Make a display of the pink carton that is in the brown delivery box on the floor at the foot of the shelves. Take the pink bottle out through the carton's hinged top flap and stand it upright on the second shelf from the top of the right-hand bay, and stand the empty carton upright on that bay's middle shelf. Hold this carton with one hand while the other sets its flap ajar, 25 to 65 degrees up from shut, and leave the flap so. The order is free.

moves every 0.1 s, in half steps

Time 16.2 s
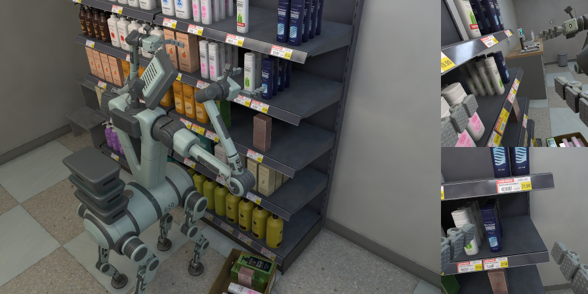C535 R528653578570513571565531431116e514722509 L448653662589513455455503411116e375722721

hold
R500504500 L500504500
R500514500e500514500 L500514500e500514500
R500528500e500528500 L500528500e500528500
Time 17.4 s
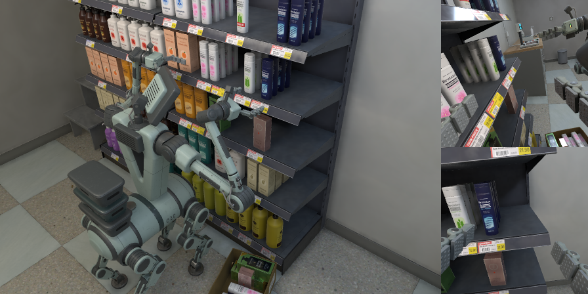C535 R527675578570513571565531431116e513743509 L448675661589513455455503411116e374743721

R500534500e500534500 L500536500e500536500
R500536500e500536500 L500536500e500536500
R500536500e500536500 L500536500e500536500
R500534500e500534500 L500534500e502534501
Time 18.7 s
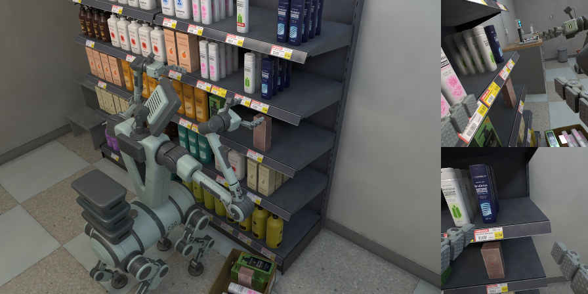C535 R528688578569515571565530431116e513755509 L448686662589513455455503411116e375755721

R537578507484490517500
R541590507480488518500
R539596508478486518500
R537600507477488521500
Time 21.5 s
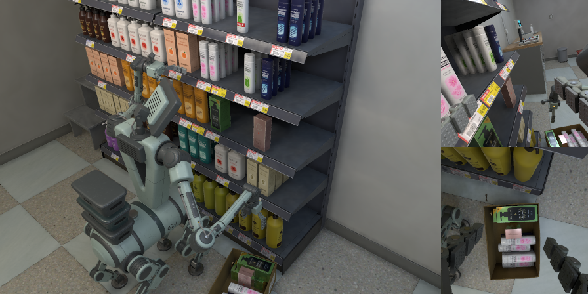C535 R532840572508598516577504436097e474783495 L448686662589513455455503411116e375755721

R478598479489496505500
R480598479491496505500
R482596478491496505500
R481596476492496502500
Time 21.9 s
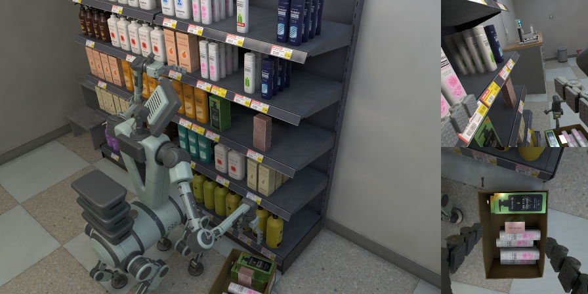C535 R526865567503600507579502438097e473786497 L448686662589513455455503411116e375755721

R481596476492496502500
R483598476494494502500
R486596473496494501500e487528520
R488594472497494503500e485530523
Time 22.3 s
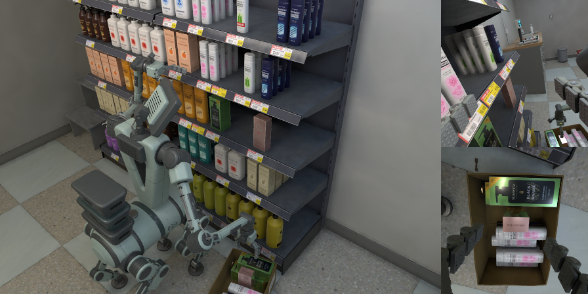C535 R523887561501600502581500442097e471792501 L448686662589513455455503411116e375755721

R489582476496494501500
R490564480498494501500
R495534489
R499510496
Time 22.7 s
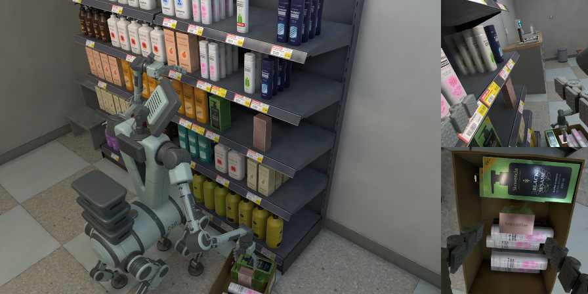C535 R521900557499600500583501445097e470796504 L448686662589513455455503411116e375755721

hold
hold
R502518501500492500500
R504540501500486500500
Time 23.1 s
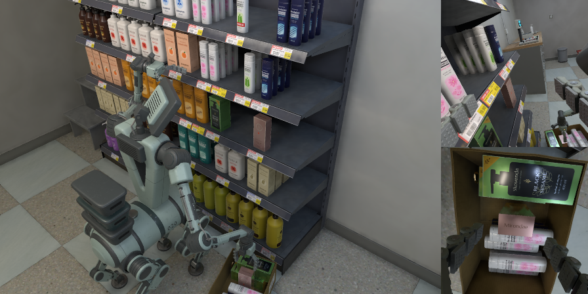C535 R521904557500600500586501448097e470796505 L448686662589513455455503411116e375755721

R506556500500482500500
R506564500499482498500
R504562501499488498500
R500554500500496500468
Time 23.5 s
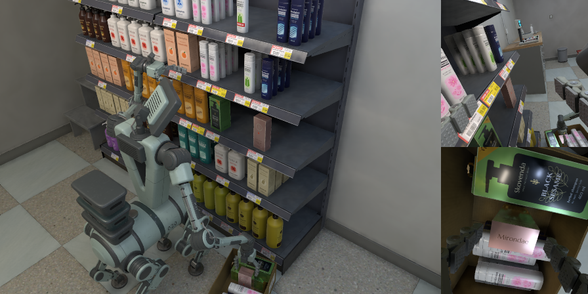C535 R523917557500600500591500458097e473802512 L448686662589513455455503411116e375755721

R500548500
R500544500
R500524500
hold
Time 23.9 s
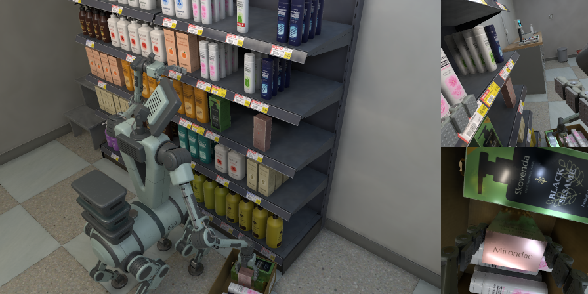C535 R522924557499600500590501457085e474806518 L448686662589513455455503411116e375755721

hold
hold
R502500499
hold
R500500500500500500490
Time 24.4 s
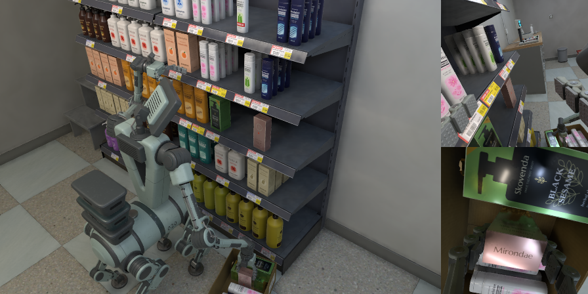C535 R522924557500600500590501457071e474806517 L448686662589513455455503411116e375755721

hold
hold
R500470500e493490481 L522514488498498509460
R500438500 L543530474495494518460
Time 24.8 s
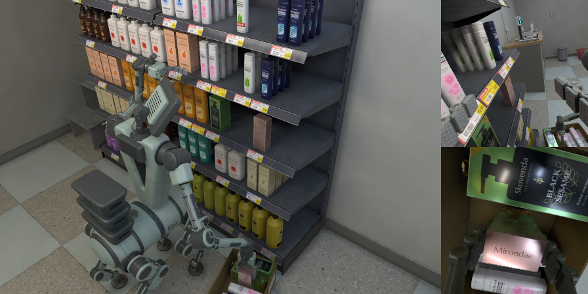C535 R522922557500600500590500457071e473805516 L450687661588515456455501411116e376754721

R502414499 L556542462492492525460
R500400500 L565550456493492527500
R500394500e504448447 L568556453493494527500
R500396500 L566560451492496525463
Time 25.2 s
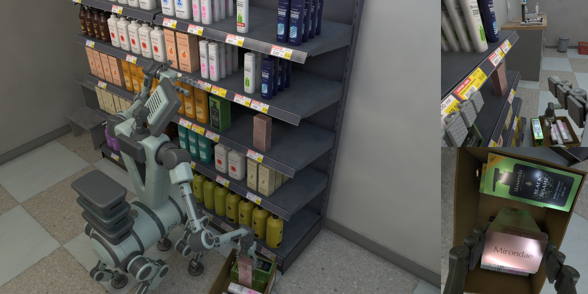C535 R522898557500600500590500457071e473794504 L465699650586531459462486409096e384747721

R498396501 L561564450491498521500
R499394502 L556566448493500519500
R497394503499504504500 L550570447492504517500
R495396503498506509500e513458478 L546572446493508514500
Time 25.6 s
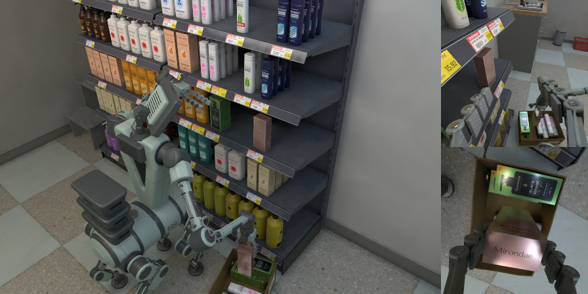C535 R522878557499600500590501456071e475782495 L476712640581540457463477410075e395748718

R491396506497510513500e512468484 L537578446495510512500
R488396508496514518500 L530580444497514511500
R486396508495516520500 L525582446497518511500
R484396509496518522500 L518586445499520511500
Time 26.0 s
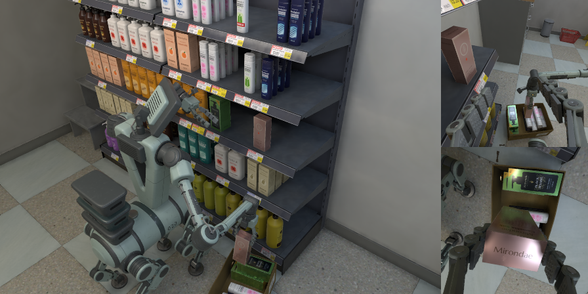C535 R519852559486599499584511447071e478775492 L484732627571546446455470416075e403758714

R484396509496518522500 L511588447499524511500
R482396511496518522500 L505588449499526513500
R480394512496520524500 L499588451500528515500
R478396510497522526500e533476506 L493586450500528516500
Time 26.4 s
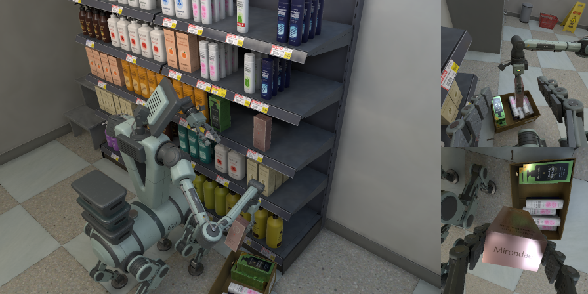C535 R515829561470595499572522435071e482772492 L484751615553552433442465427075e406769708

R472404512495522528500e535464501 L491582453501528518500
R469412515493522529500e532472502 L489580458503528520500
R467422515495524528500e527466501 L485578460501528520500
R463430516495524528500e520466497 L486572462501528520500
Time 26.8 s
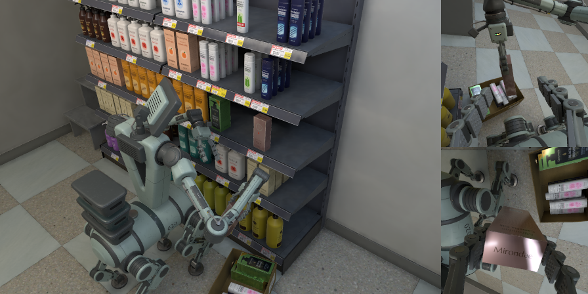C535 R508811564452588503554532422071e489765492 L482769606529558424434456440075e409776703

R460442515496524530500 L484570465502528522500
R459454515496524530500 L485566467502526522500
R459462515495526528500 L483564469500524525500e526522466
R457466518495524528500 L481562470500524525500
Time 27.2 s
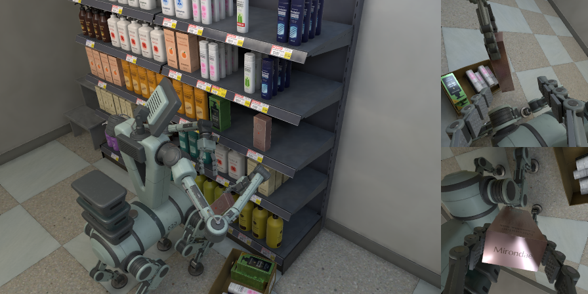C535 R499801567436576510531538413071e489764492 L478783598503562421432444453075e415780696

R457468516495524528500 L482558472500524525500
R459468515495524528500 L484556473500524523500
R464472514496520524500 L486548477501520520500
R470480512499516519500 L489538482502516516500
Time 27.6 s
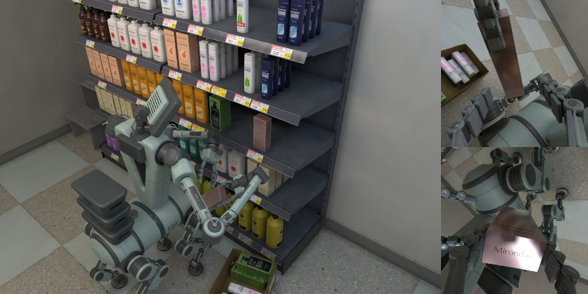C535 R491795570425563519509539408071e486766491 L475795593479560423435433465075e421783688

R483488507499510511500 L493520489500510508500
L497506497
R500500500501500502500
hold
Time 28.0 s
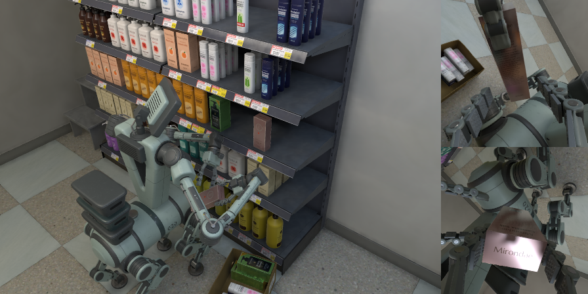C535 R489794571423561522505539408071e485766490 L474797592476559423436431467075e422784686

L499502496
L493514481502498499500
L486528462
L483534453
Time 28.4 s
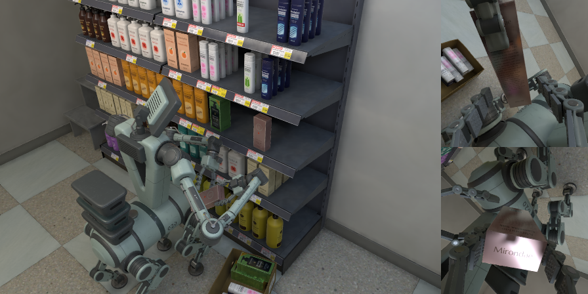C535 R489794571424561522505539408071e484766490 L472801586476560424436431466075e422785685

L485534452500500500462
L486534456
L488530464
L494518479
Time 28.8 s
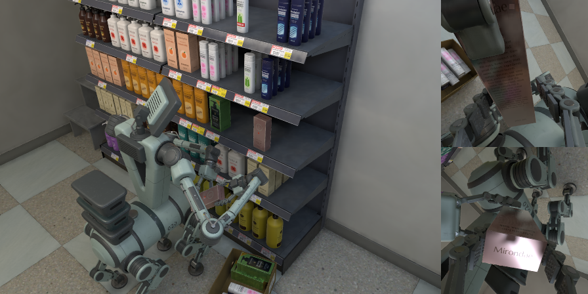C535 R489794571424561522505539408071e485766491 L469808577476560424436431466065e422789680

L498506492
hold
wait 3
R500500500500500500513
L501500502499500498490
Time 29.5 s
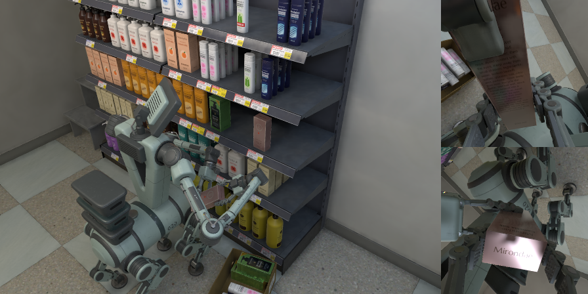C535 R489794571424561522505539408071e484766490 L469808577476560424436431466044e422790680

hold
L500498500
hold
hold
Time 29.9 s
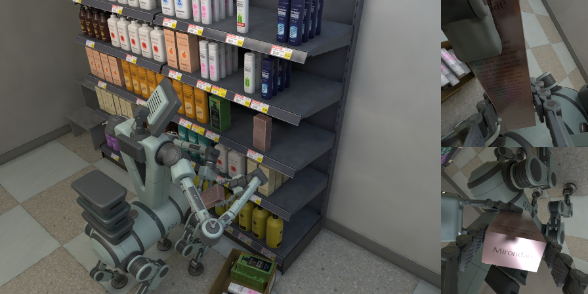C535 R489794571424561522505539408084e484766490 L469808577477560424435432466043e422790680

R503490495 L500500500
R511472489500498500500
R517460485
R518458483
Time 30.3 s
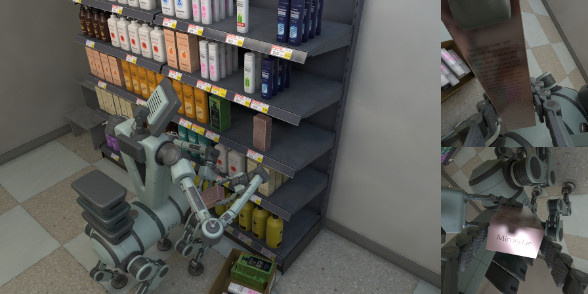C535 R491789569424561521506539408084e485766491 L469808577477560424435432466043e422790680

R513468486500498500500
R507486494
hold
R500500500500500500500
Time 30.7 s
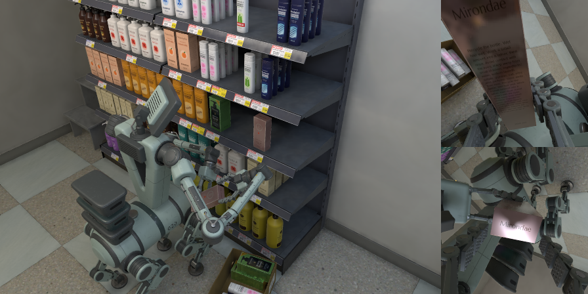C535 R493785567423561521507539408084e486765491 L469808577477560424435432466043e422790680

hold
hold
R501502504
R501502504499500498483
hold
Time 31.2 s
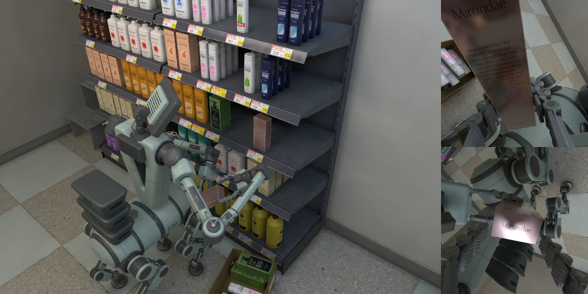C535 R493785567424562520507539408084e486765491 L469808577477560424435432466043e422790680

R500500500500500500500
hold
hold
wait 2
R500500500500500500493
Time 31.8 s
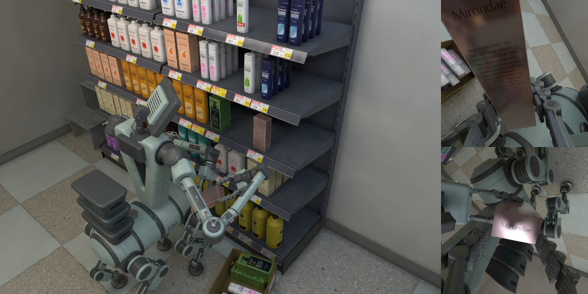C535 R494785567424561520507539408072e487765491 L469808577477560424435432466043e422790680

R500500500500500500504
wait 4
R510496497e506490500
R520490497e513484501
R532490497e519480503
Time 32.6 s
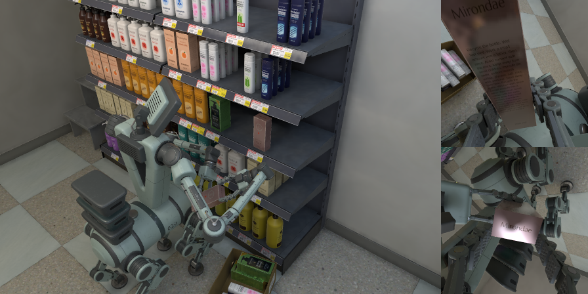C535 R495784567423561520507539408072e488764491 L470807577477560423436432466043e422790680

R544492501e529476507
R552502507e537474513
R551518513
R542534518
